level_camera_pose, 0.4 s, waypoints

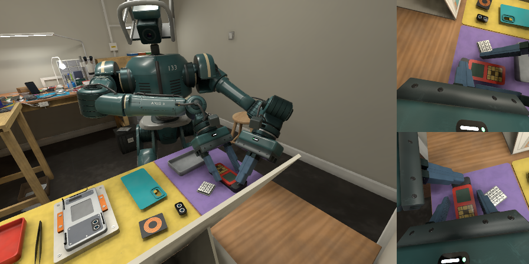R 61 335 425, 39 74 -55, -82 0 -57, 63. L 92 330 387, -52 74 -43, -58 6 81, 0. Base. Camera 360, -3 44 90, 100 6 0
R515584356539574445418500443063 L523583347448574457442506581000 B500500500

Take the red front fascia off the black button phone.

R515584356539574445418500443036
